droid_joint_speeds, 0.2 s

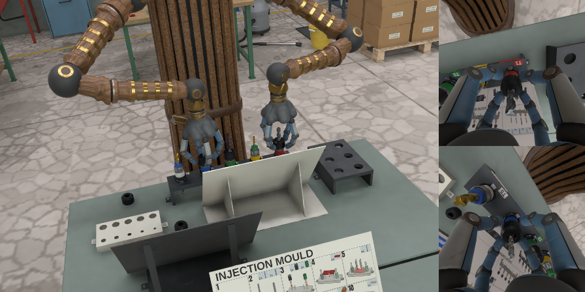R joints 43 72 -123 128 55 -77 -2, 416 -98 981, 0 1 -100, -12 99 1, 57, tips 0 -38 179, 39 0 179, 0 39 179, -39 0 179. L joints 72 56 -120 132 46 -93 12, 413 202 982, -1 -1 -100, -56 83 0, 57, tips 0 39 179, 39 0 179, 0 -38 179, -39 0 179. Torso joints 560. Base. Camera 1786 -268 1884, -84 14 -53, 23 97 -10

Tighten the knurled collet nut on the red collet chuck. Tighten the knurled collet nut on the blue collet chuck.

[-0.35, 0.46, -0.24, 0.01, 0.14, 0.47, -1.70, 0.71, 0.000, 0.000, 0.000, 0.000, 0.000, 0.000, 0.000, 0.000, 0.000, 0.000, 0.000, 0.000, 0.38, -0.54, 0.10, 0.01, -0.30, -0.47, 1.61, 0.71, 0.000, 0.000, 0.000, 0.000, 0.000, 0.000, 0.000, 0.000, 0.000, 0.000, 0.000, 0.000, -0.003, 0.000, 0.000, 0.00]
